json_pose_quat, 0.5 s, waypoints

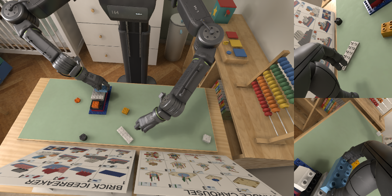R 403 -121 111, 0 0 -100, 0 100 0, 57, tips 13 8 105, 19 78 106, 5 78 105, -8 34 48, -18 35 43. L 588 130 87, 0 0 -100, -33 94 0, 50, tips 12 -7 104, 20 -70 105, 6 -71 105, -9 -34 55, -18 -32 50. Base. Camera 803 132 700, -51 0 -86, -5 100 3
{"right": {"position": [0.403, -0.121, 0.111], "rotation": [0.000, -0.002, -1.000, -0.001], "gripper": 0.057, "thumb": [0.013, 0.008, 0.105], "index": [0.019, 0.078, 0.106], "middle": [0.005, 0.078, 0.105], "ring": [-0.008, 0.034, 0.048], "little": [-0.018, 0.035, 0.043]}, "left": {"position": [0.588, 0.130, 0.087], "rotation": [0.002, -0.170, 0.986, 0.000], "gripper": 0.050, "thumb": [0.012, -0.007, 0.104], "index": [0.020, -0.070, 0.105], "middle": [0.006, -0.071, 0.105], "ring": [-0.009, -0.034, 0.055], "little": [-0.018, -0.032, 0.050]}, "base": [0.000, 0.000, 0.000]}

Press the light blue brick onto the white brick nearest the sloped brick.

{"right": {"position": [0.403, -0.140, 0.105], "rotation": [0.001, 0.010, -1.000, -0.001], "gripper": 0.042, "thumb": [0.016, 0.050, 0.092], "index": [0.018, 0.057, 0.106], "middle": [0.004, 0.053, 0.100], "ring": [-0.008, 0.035, 0.047], "little": [-0.017, 0.034, 0.044]}, "left": {"position": [0.588, 0.131, 0.087], "gripper": 0.051, "index": [0.020, -0.071, 0.105], "little": [-0.018, -0.033, 0.050]}}
